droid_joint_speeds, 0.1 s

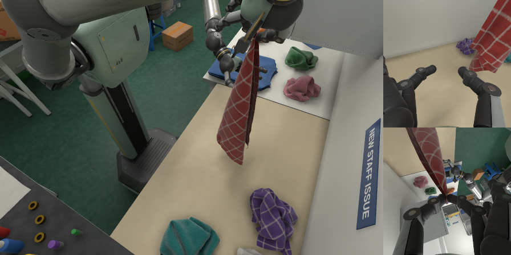R joints 137 12 -136 50 -1 99 31, 598 -44 1353, -24 53 -81, -96 -2 27, 0, tips 0 -9 143, 23 78 145, 0 6 144, -23 77 145. L joints 80 77 -103 137 2 -32 170, 551 163 1018, 81 -47 -35, -50 -86 0, 40, tips 0 30 145, 23 -102 129, 0 -28 146, -23 -100 131. Torso joints 707. Base. Camera 689 -464 1592, -32 49 -81, 87 49 -4

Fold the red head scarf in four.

[0.06, -0.06, -0.12, 0.01, 0.28, 0.00, -0.27, 1.00, 0.000, 0.000, 0.000, 0.000, 0.000, 0.000, 0.000, 0.000, 0.000, 0.000, 0.000, 0.000, 0.00, 0.00, 0.00, 0.01, 0.00, -0.01, 0.00, 0.68, 0.000, 0.000, 0.000, 0.000, 0.000, 0.000, 0.000, 0.000, 0.000, 0.000, 0.000, 0.000, 0.000, 0.000, 0.000, 0.00]
